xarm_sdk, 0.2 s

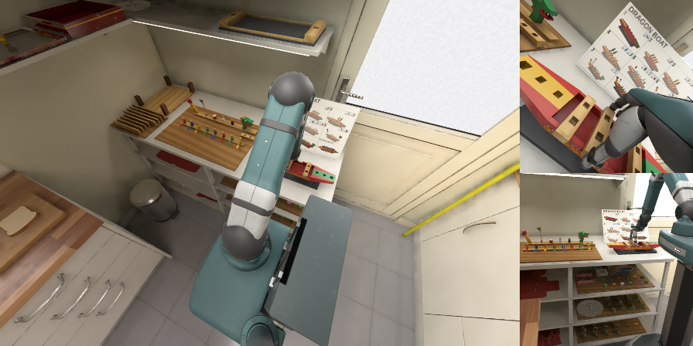R 85 -517 900, 1 0 -100, 0 -100 0, 62, tips 16 -4 125, 15 101 125, 7 45 63. Base. Head -65 55. Camera -30 107 1671, 24 -52 -82, -91 -42 0
arm.set_servo_cartesian([85.4, -516.6, 900.0, -179.7, -0.8, -0.1])
arm.set_gripper_position(550)
arm.move_thumb(15.5, -4.1, 124.9)
arm.move_index(15.3, 100.7, 125.3)
arm.move_middle(6.5, 45.2, 63.2)
base.move(0.0, 0.0, 0.0)
head.move(-65.0, 55.1)

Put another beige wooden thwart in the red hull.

arm.set_servo_cartesian([87.6, -516.7, 899.9, -179.7, -0.8, 0.4])
arm.set_gripper_position(419)
arm.move_thumb(16.4, 14.5, 126.8)
arm.move_index(14.7, 85.0, 128.8)
arm.move_middle(6.6, 44.4, 63.8)
base.move(-0.1, 0.0, 0.0)
